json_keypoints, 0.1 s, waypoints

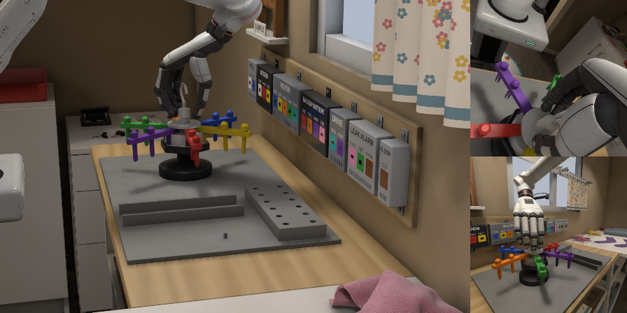R 568 28 168, 0 -1 -100, -87 50 0, 40, tips 21 37 176, 30 98 178, 6 98 178, -18 98 173, -39 101 155. Base. Camera 243 -1760 583, 23 93 -28, 97 -24 0
{"arm": {"points": [568.2, 28.5, 288.0, 593.6, 12.7, 168.0, 541.6, 42.7, 168.1], "thumb": [20.9, 36.6, 176.1], "index": [30.3, 98.2, 177.5], "middle": [5.6, 97.9, 177.7], "ring": [-17.5, 97.6, 173.0], "little": [-39.3, 100.9, 155.4]}, "base": [0.0, 0.0, 0.000]}

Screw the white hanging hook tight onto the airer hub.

{"arm": {"points": [570.0, 28.6, 288.0, 599.1, 19.1, 168.0, 540.0, 35.3, 168.1], "thumb": [21.1, 36.6, 176.1], "index": [30.2, 98.0, 177.6], "middle": [5.6, 97.9, 177.9], "ring": [-17.5, 97.8, 172.9], "little": [-38.5, 100.4, 155.3]}, "base": [0.4, -0.1, 0.000]}
